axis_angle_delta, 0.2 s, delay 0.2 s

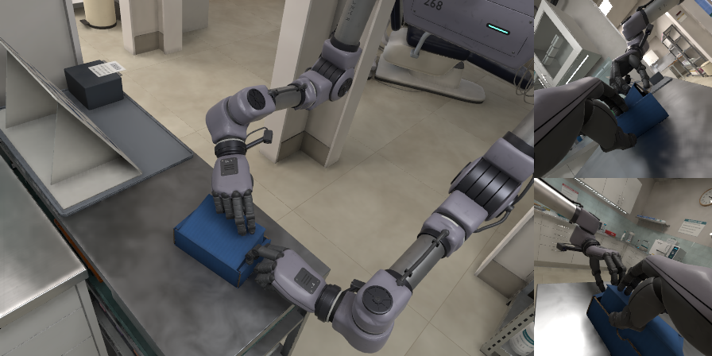R 449 -118 85, 10 46 -88, 68 61 40, 40, tips 15 16 124, 23 70 125, 5 71 126, -11 40 65, -27 38 58. L 485 -38 46, 16 -71 -69, -8 68 -73, 42, tips 15 -18 125, 23 -73 125, 5 -75 125, -11 -40 66, -27 -38 59. Base. Camera 858 199 697, -60 -43 -68, -68 72 15

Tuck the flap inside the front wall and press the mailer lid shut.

right position: -0.7 -0.4 -0.7; rotation: -0.58 0.60 0.55 8.8; gripper: 6.0; thumb: 0.0 -0.6 0.0; index: 0.1 1.3 0.1; middle: 0.0 1.7 -0.1; ring: 0.0 0.0 0.0; little: 0.0 0.0 0.1
left position: -0.3 0.2 -1.0; rotation: 0.99 0.09 0.08 1.7; gripper: 2.7; thumb: 0.0 0.0 0.0; index: -0.2 1.9 -0.5; middle: 0.0 -0.1 0.1; ring: 0.0 0.0 0.0; little: 0.0 0.0 -0.1
base: 0.0 0.0 0.0
